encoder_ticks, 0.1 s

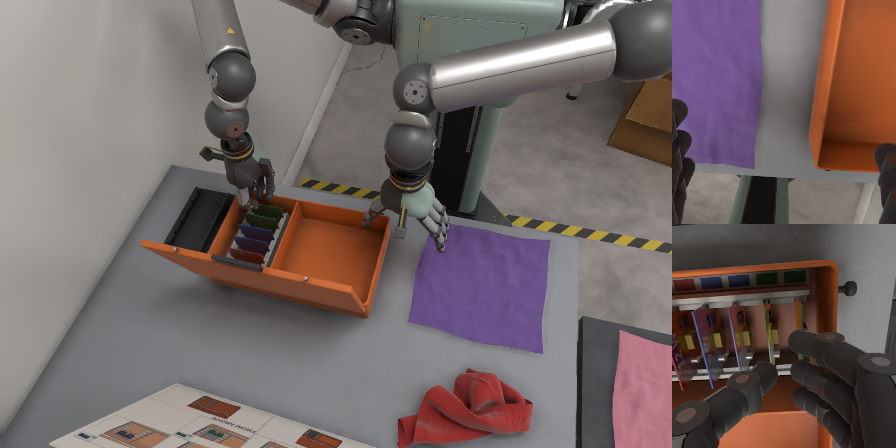R joints -27 129 23 117 -64 25 -41, 456 -380 116, 1 -1 -100, -100 -2 -1, 8, tips 0 -14 145, 23 12 147, 0 12 147, -23 12 147. L joints 124 2 -108 93 -71 33 -89, 483 -49 155, 0 0 -100, 1 -100 0, 126, tips 0 75 145, 23 -73 147, 0 -73 147, -23 -73 147. Torso joints 591. Base. Camera 959 25 896, -51 -23 -83, -29 95 -9
1741,3518,2307,3381,1318,2330,1584,8,0,-14,145,23,12,147,0,12,147,-23,12,147,3460,2073,814,3105,1237,2425,1035,126,0,75,145,23,-73,147,0,-73,147,-23,-73,147,591,0,0,2048

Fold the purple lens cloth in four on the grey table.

1750,3517,2307,3383,1312,2336,1583,24,0,-23,145,23,21,147,0,21,147,-23,21,147,3477,2084,795,3125,1260,2436,1071,115,0,66,145,23,-64,147,0,-64,147,-23,-64,147,591,0,0,2048
